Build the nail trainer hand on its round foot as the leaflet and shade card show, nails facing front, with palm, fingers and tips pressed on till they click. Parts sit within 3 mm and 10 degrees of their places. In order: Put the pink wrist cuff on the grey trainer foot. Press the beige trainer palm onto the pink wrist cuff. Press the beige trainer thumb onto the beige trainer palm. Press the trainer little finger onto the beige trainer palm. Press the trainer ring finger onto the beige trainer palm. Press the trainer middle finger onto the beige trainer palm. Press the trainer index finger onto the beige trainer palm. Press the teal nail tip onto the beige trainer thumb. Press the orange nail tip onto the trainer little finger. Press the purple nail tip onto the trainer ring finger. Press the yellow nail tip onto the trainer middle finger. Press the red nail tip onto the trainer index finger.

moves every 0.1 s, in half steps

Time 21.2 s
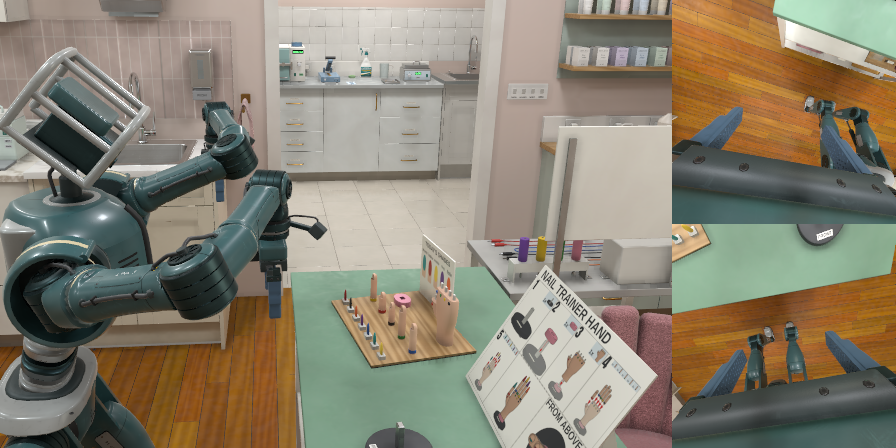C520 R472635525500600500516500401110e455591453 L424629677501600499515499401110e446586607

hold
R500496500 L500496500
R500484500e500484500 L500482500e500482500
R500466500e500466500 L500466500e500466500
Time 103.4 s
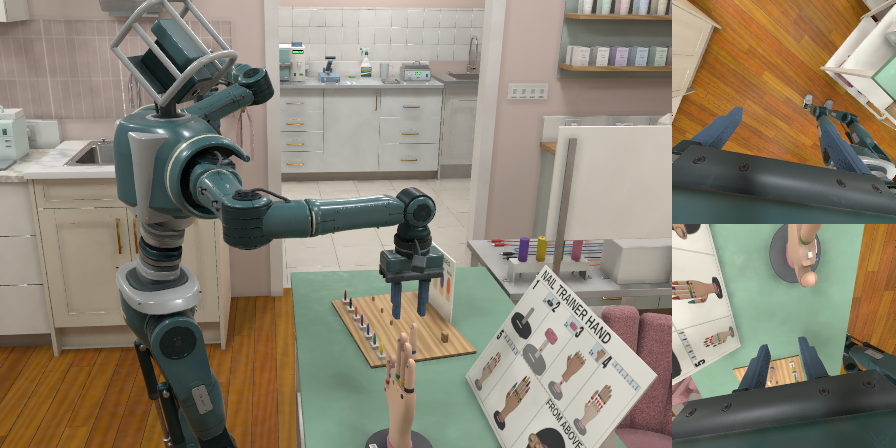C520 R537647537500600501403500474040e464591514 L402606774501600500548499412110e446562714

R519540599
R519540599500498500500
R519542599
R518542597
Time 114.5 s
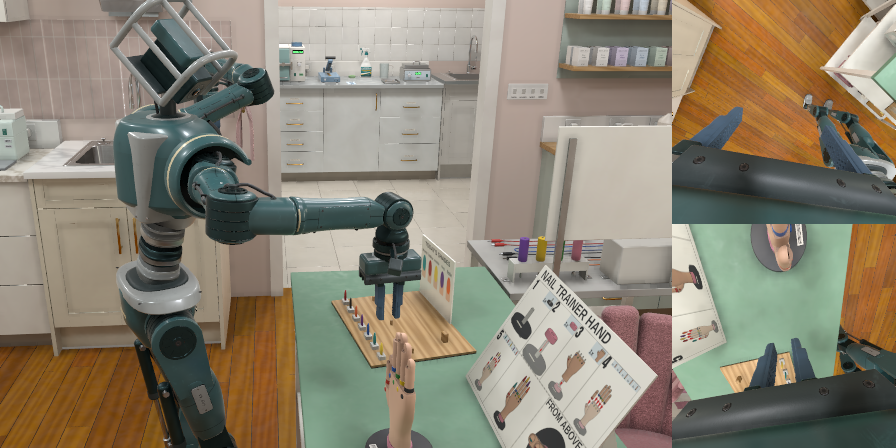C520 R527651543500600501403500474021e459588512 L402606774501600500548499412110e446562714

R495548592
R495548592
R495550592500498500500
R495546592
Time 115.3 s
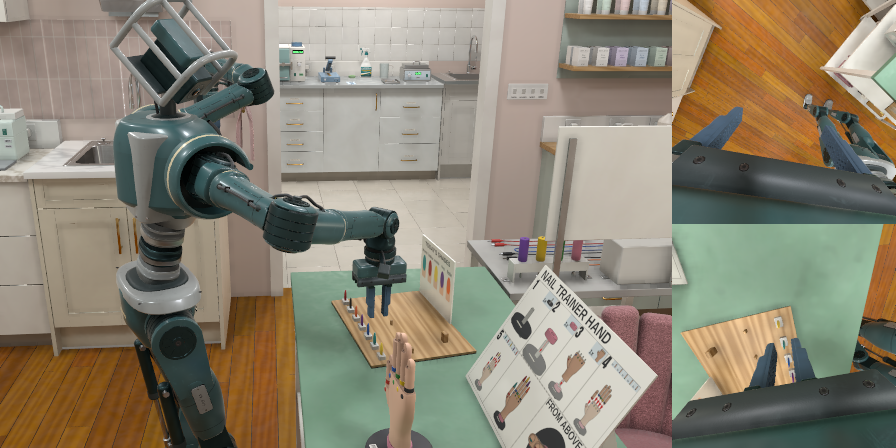C520 R525671584499600500404499472021e483597525 L402606774501600500548499412110e446562714

R496560556
R497554528
R499540509e513506513
R500522500
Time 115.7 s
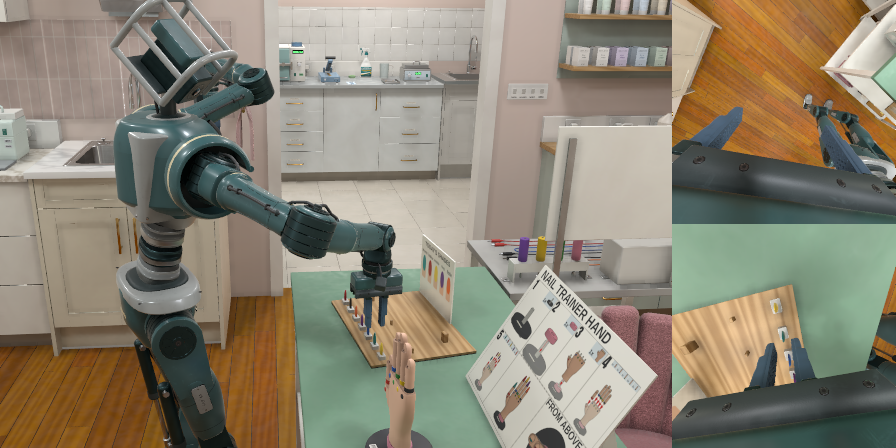C520 R524683592499600500404499473021e489601531 L402606774501600500548499412110e446562714

hold
hold
R500500500
R500502500500498500500
R500512500
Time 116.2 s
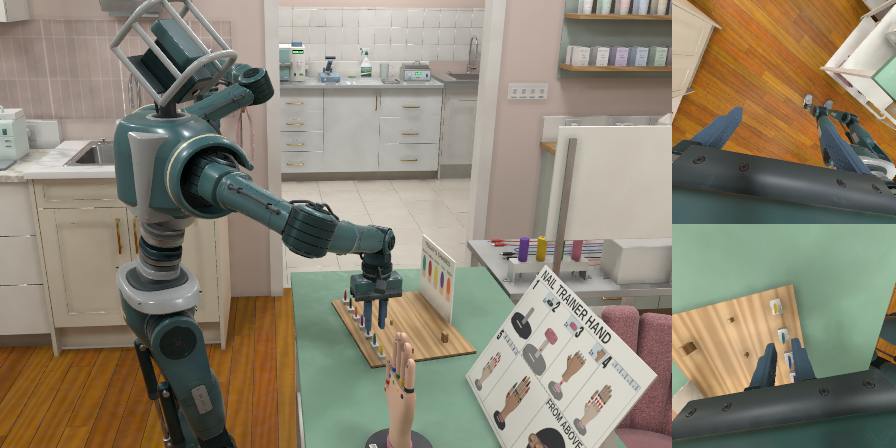C520 R524684592499600501404500472021e490601531 L402606774501600500548499412110e446562714

R501524502
R501530502
R500528500
R500516500
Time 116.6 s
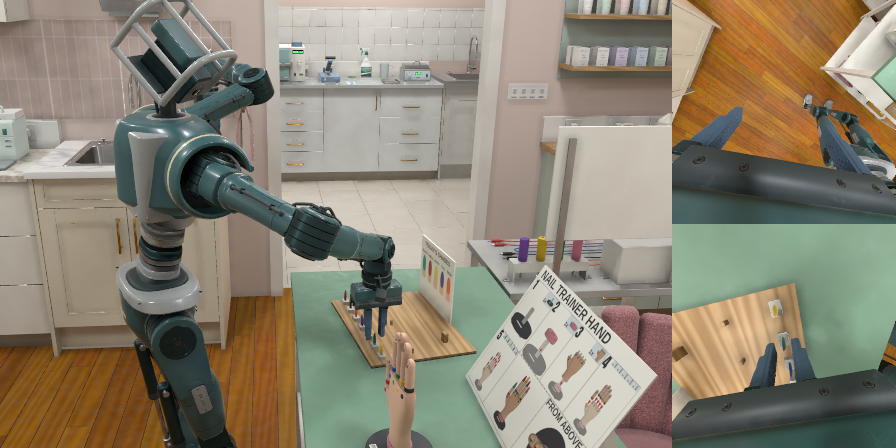C520 R524689592499600501404500472021e491603532 L402606774501600500548499412110e446562714

hold
R500500500
R500500500500500500478
hold
hold
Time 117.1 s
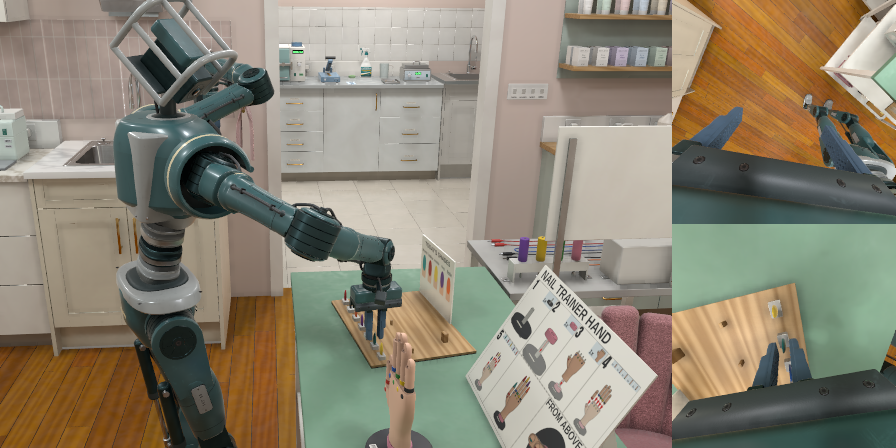C520 R524690592499600501404500472012e491603532 L402606774501600500548499412110e446562714

hold
hold
hold
R500500500
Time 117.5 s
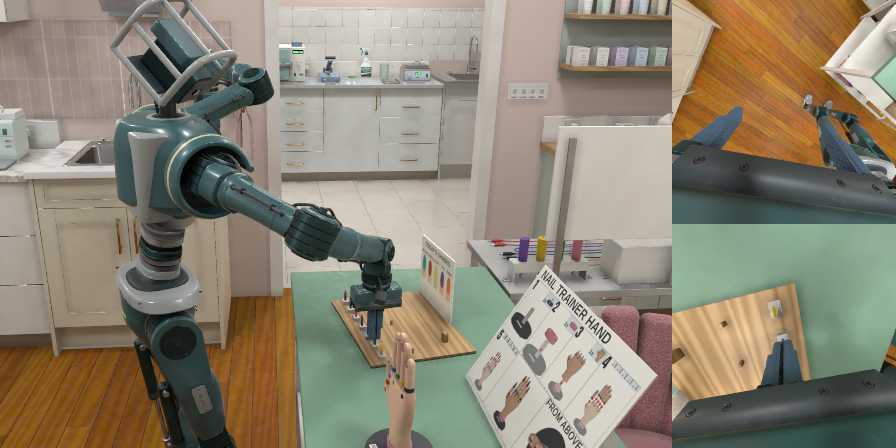C520 R524690592499600501404499472002e491603532 L402606774501600500548499412110e446562714

hold
hold
R500484500
R500464500
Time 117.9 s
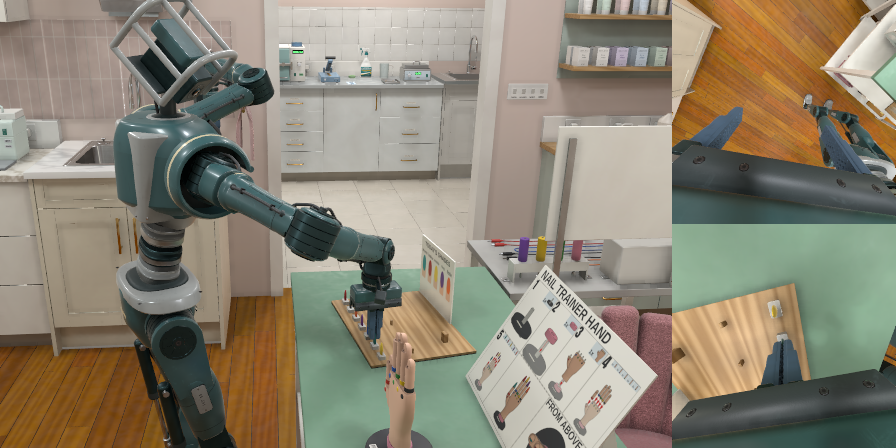C520 R524690592499600501404499472002e491603532 L402606774501600500548499412110e446562714

R500444500
R500432500
R500440500
R500458500
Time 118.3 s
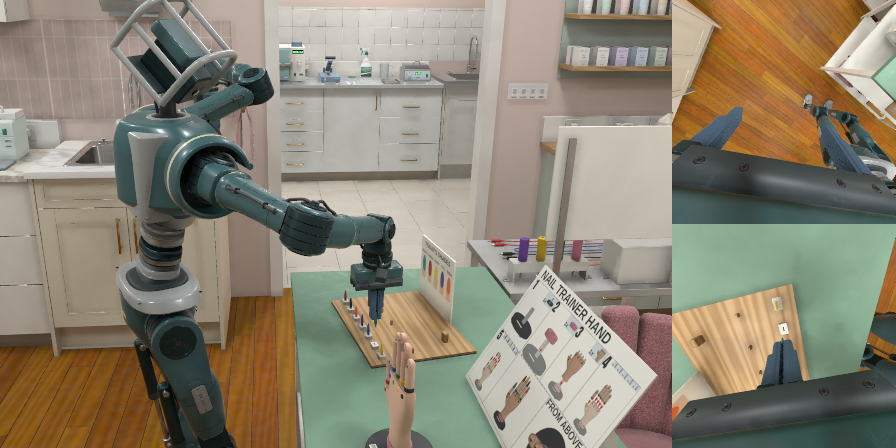C520 R524676592500600501404500472002e488599529 L402606774501600500548499412110e446562714

R498478501
hold
hold
hold
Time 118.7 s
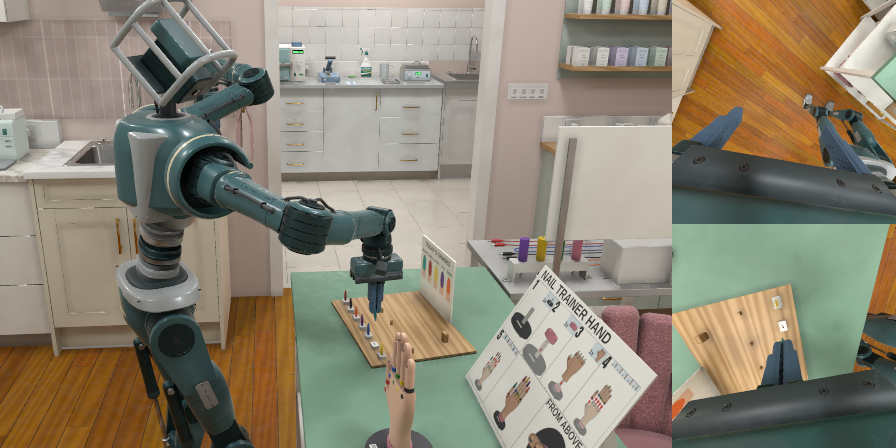C520 R524673592499600501404500472002e488599529 L402606774501600500548499412110e446562714

B500499496
B498495484
B497490467
B495486451
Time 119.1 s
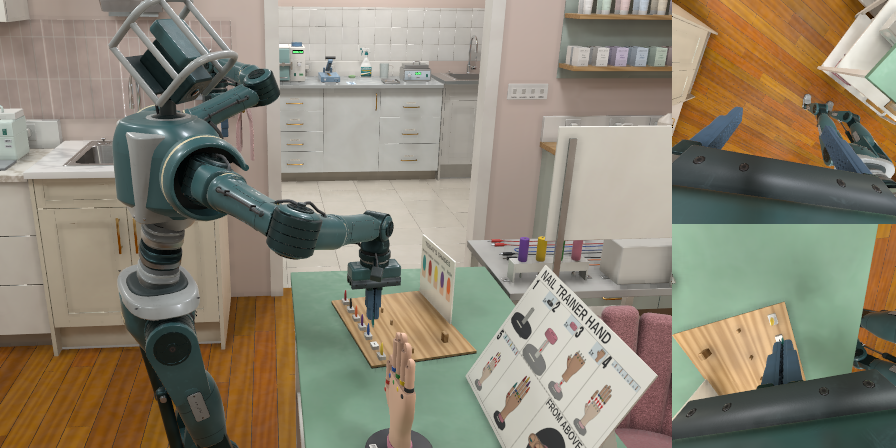C520 R522673580499600500402500478002e483599522 L413607770501600499542499409110e451562710

B494482441
B493481436
B494481436
B494483440
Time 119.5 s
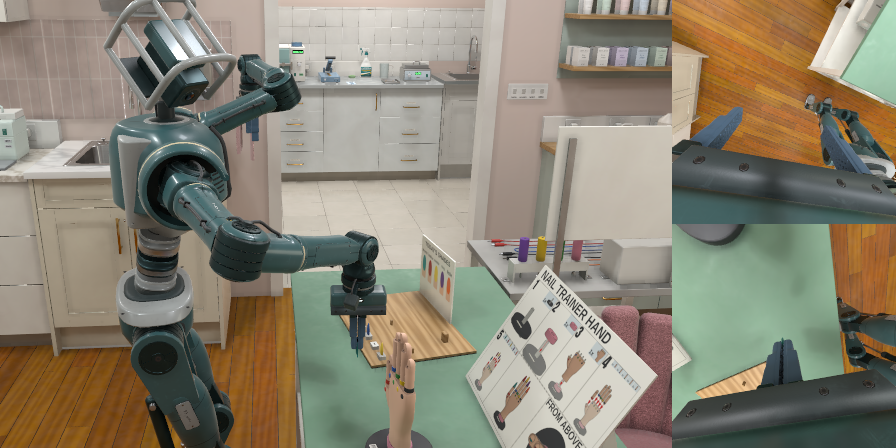C520 R511673548500600501400500498002e462599499 L441606756501600500524499403110e466562690

B495486451
B496490465
B498494482
hold
